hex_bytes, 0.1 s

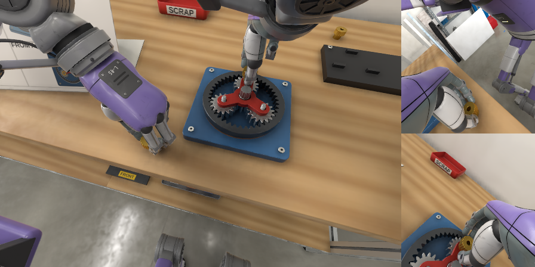R 90 233 271, 0 100 0, 18 0 98, 30, tips 15 24 124, 24 69 125, 6 70 125, -10 40 64. L -90 279 150, 0 100 0, -86 0 50, 20, tips 16 -28 124, 24 -63 125, 6 -63 126, -10 -43 56. Base. Head 15 60. Camera 302, 0 86 50, 100 0 0

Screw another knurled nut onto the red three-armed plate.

8067F680380580558CB07800800800800800800800800800800800800800800800800800800F1E800800800800800800800800800800800800800800800800800
